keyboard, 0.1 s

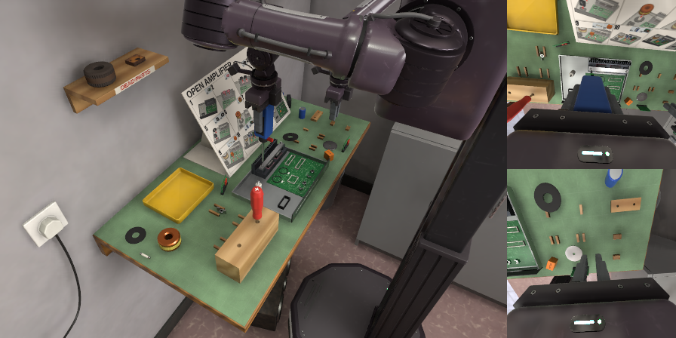R 272 713 1016, 0 100 0, 51 0 86, 15. L 23 594 810, 0 100 0, 53 0 85, 42. Base. Camera 804, 0 69 72, 100 1 0

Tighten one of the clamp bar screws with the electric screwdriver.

L> x8
